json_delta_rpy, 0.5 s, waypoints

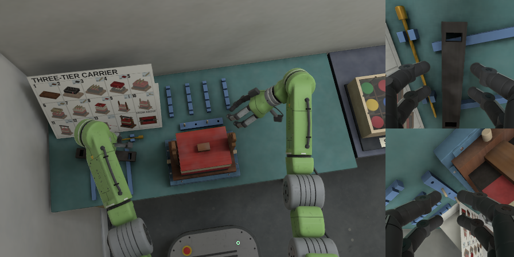R 595 -116 122, -5 66 -75, -77 45 45, 19, tips 18 -18 146, 18 17 146, -18 17 146, -18 -17 147. L 545 316 59, 0 0 -100, -98 21 0, 51, tips 18 33 146, 18 -33 147, -18 -34 147, -18 33 147. Base. Camera 268 68 1235, 26 -3 -96, -14 -99 -1

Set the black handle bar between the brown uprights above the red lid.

{"right": {"position": {"x": 22.4, "y": 68.5, "z": -6.1}, "rotation": {"roll": -0.7, "pitch": -26.5, "yaw": 28.8}, "thumb": {"thumb_x": 0.0, "thumb_y": -0.6, "thumb_z": 0.8}, "index": {"index_x": 0.0, "index_y": -0.1, "index_z": 0.0}, "middle": {"middle_x": 0.0, "middle_y": 0.7, "middle_z": 0.1}, "ring": {"ring_x": 0.0, "ring_y": -0.8, "ring_z": -0.4}}, "left": {"position": {"x": 0.3, "y": 0.3, "z": -0.3}, "thumb": {"thumb_x": 0.0, "thumb_y": -0.2, "thumb_z": 0.0}, "index": {"index_x": 0.0, "index_y": 0.3, "index_z": 0.0}, "middle": {"middle_x": 0.0, "middle_y": -0.4, "middle_z": -0.1}, "ring": {"ring_x": 0.0, "ring_y": 0.4, "ring_z": -0.1}}, "base": {"forward": 0.0, "left": 0.2, "turn_left": 0.0}}
